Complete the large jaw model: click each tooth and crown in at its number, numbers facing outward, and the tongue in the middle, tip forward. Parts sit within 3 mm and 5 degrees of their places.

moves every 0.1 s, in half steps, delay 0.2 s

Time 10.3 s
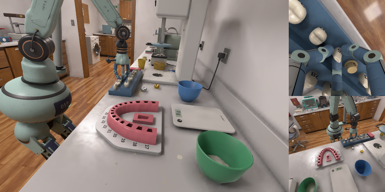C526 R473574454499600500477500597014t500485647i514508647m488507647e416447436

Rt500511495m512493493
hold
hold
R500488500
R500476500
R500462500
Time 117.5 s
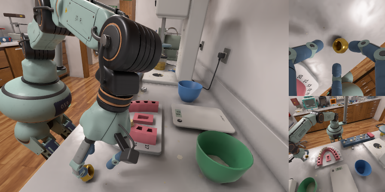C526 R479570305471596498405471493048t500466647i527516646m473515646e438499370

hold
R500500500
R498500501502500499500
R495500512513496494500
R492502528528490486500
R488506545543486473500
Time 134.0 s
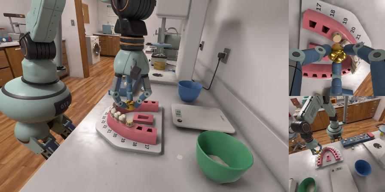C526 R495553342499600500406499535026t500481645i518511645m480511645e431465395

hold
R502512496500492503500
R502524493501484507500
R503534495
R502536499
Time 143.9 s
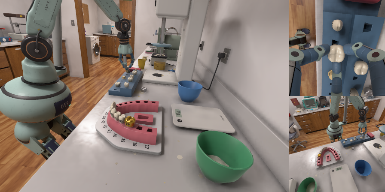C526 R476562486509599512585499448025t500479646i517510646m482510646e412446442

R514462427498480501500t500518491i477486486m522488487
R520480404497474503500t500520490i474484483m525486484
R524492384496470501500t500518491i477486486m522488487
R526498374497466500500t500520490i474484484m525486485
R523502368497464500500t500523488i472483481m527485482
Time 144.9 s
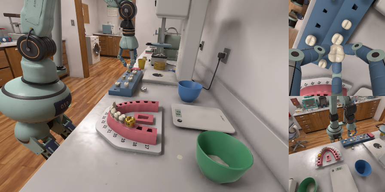C526 R485549440502599513599500489024t500480645i517510646m483510645e408444429

R525502367497466500500
R525502367498466501500
R526502369498464501500
R526502369497464500500
R526502369497464500500
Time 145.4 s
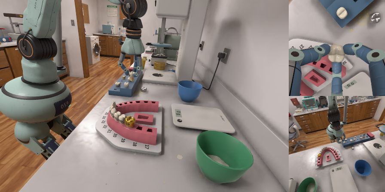C526 R492549401497599514597499524024t500480645i517510646m483510645e419450419

R525502367498464501500
R525502370501466502500
R526504371500466500500
R524508378500468500500
R520512392500472500500
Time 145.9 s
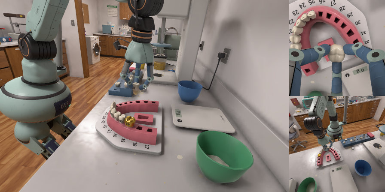C526 R498549365492599513584499555024t500480645i517510646m483510645e432463402

R517522416500478500500
R511526443500484500500
R506518471
R502508490t500521489i474482482m525485484
Rt500517492i479486488m520489489
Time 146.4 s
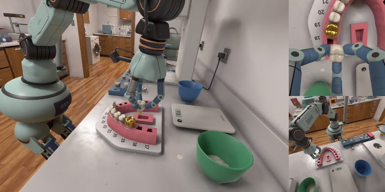C526 R503553340489599513568498573024t500480645i517510646m483510645e441483385

hold
R502500499497498500500
R500510500494498500500i479485487
R498520501492498499500
R500526500493498498500
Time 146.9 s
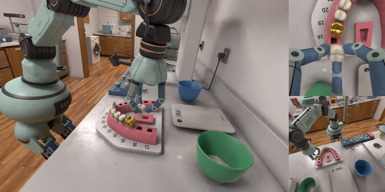C526 R503554338489599511567499574025t500479646i518510646m483510646e442484385

R500530500
R500526500
R500518500
hold
hold
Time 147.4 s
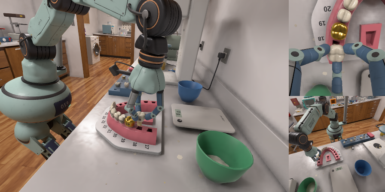C526 R503560338490599507566501575025t500479646i518510646m483510646e442483386

hold
R501506502
R501514502
R500520500
R500520500
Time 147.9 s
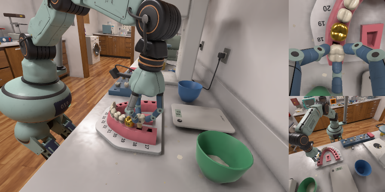C526 R503562338490599507566502575025t500479646i518510646m483510646e442483386

R500520500
R500520500i478486487m519488489
R500522500
R500522500
R500520500t500518491i477485486m521487488
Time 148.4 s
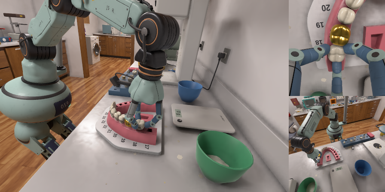C526 R503567338490599507566502575025t500479646i518510646m483510646e442485386

Rt500521489i474484483m524486485
R500510500t500522488i471483480m527484481
R500502500t500523488i469483479m529484480
R500498500
R500494500
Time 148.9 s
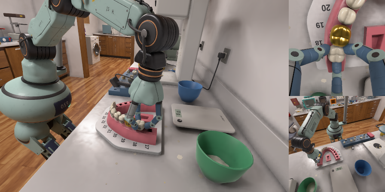C526 R503568338490599507566502575024t500479645i517510646m483510645e443485386

Rt500521489i472484481m526485482
R500494500t500517492i477486486m522487487
Rt500520490i474484483m525485484
Rt500522489i471483480m527484481
Rt500518491i476486485m523487486
R500496500t500506497i491495496m508495496
R500498500t500499500i501501500m499501500
Rt500497500i503502500m497502500
Ri502501500m498501500
hold
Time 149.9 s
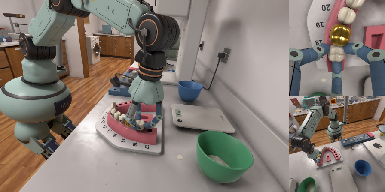C526 R503568338490599507566502575028t500477646i519511647m481511646e443485386

Rt500501500i502501500m499501500
R500500500t500500501m498501500
R500492500t500499501
R500482500
R500470500t500499500
R500460503
R496454522500508500500
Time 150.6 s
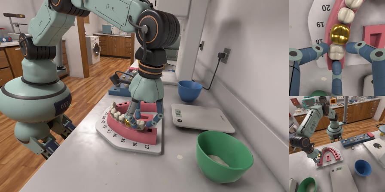C526 R503566338490599507566502575034t500476646i522513647m479512646e442484386

R492456546497518500500
R488468574496530501500
R485482595496538501500
R481494612494546500500
R480498623494552500500
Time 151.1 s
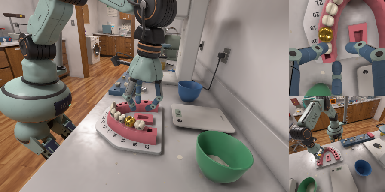C526 R502556345491599506573503568034t500475646i522513647m478513646e438473393

R478498627494552500500
R478498630496554498500
R477500629496554498500
R477500626497552500500
R478500627497554500500
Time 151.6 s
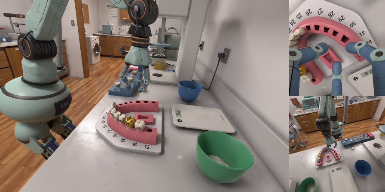C526 R496554380494600503597505524034t500475646i522513647m478513646e428456412

R481500628497554497500
R480500629497554497500
R478500627499552498500
R480504618499548498500
R484510604500544497500
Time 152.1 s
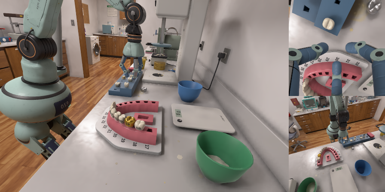C526 R491554411497600501598503479034t500475646i522513647m478513646e417448426

R489518581500536497500
R492524558502524499500
R496518530503512500500
R499506508
R500500500
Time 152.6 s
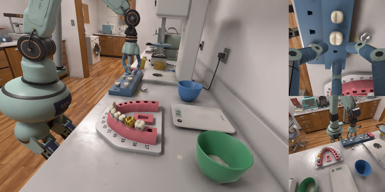C526 R486558440499600499581500442034t500475646i522513647m478513646e415447432

R500500500500500500500
hold
hold
R502510499
R500520500
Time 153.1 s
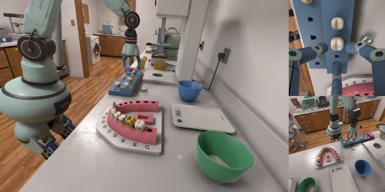C526 R486559441499600500580501440034t500475646i522513647m478513646e415447432

R500528500
R500530500
R500526500
R500520500
R500512500
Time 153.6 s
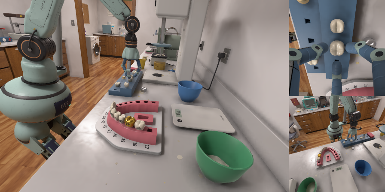C526 R486564441499600500580501440034t500475646i522513647m478513646e418448433

R500508500
hold
hold
Rt500505500i496497500m503498500
hold
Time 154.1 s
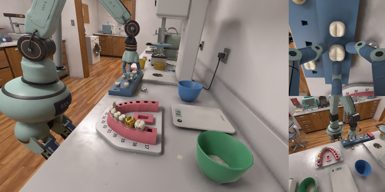C526 R486568441499600500580501440034t500475646i522513647m478513646e420449433

Rt500505500i496497500m503498500
Rt500502500i498499500m504498500
Rt500499500i500500499
Rt500506497i492496496m506497497
Rt500515493i481489490m516491491
Rt500519491i476486486m521488487
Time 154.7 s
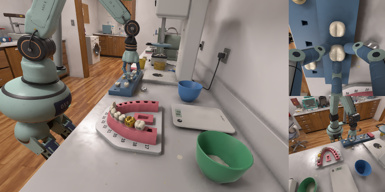C526 R486567441499600500580501440027t500479647i519511647m481511647e420449433

hold
Ri479486487
hold
hold
R500486500
R500470500
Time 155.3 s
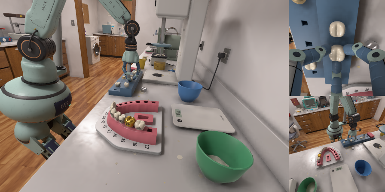C526 R486567441499600500580501440023t500481646i517511646m483509645e420449433

R500454500
R500442497
R504440478500492500500
R510444454500482500500
R518462426500470500500
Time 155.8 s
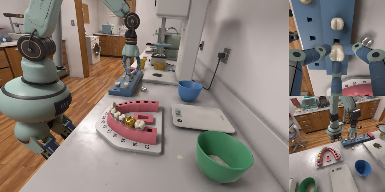C526 R486558441499600500580501440023t500481646i517511646m483509645e415447432

R524480405500460500500t500518491i478484486m522489487
R529494384500452500500t500521489i476483483m525487484
R530500373498448501500t500523488i473481481m527486482
R530500370498448501500t500524486i471481479m528485480
R532500369497446500500
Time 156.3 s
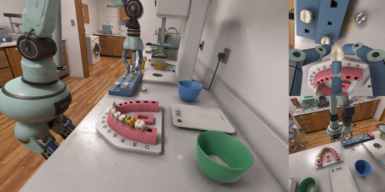C526 R491549419499600501595501468023t500481646i517510646m483509645e414447427

R531500367499444498500m527485481
R532500369499446498500
R532500369497446500500
R530502370497446500500
R530502370497446500500
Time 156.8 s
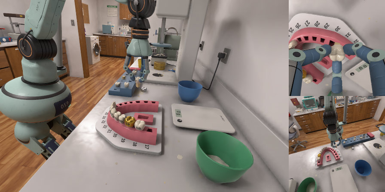C526 R499549384499600501598501517022t500482646i517510646m484510645e425454415

R532502372499446498500
R530506382499450498500
R527512394497456500500
R520522416497466500500
R515526442499476498500
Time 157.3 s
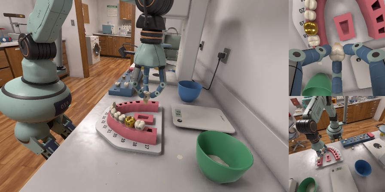C526 R507549350499600501578500562022t500482646i517510646m484510645e437470397

R508518469499488498500
hold
hold
hold
R502510499498498501500i472480479m527484481
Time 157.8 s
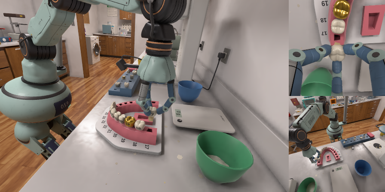C526 R510554336499600501565500576022t500482646i517510646m484510645e442482388

R502520499498496501500
R500528500
R498532501
R500528500
R501518502
